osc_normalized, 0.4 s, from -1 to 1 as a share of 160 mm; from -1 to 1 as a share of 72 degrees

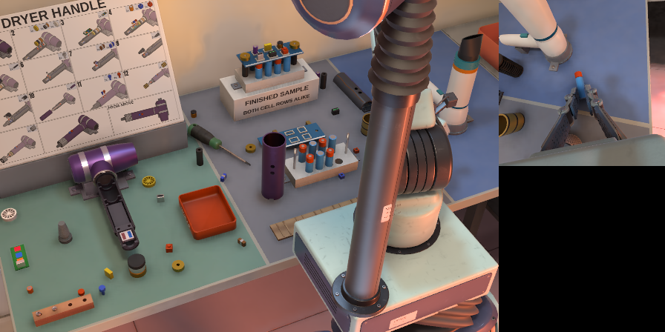R 321 -315 25, 21 -53 -82, -92 -38 0, 16. Base. Camera -633 562 1125, 67 -29 -68, -39 -92 0

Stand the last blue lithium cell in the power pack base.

[0.001, -0.001, 0.061, 0.018, 0.007, -0.007, 1.00, 0.000, 0.000, 0.000]
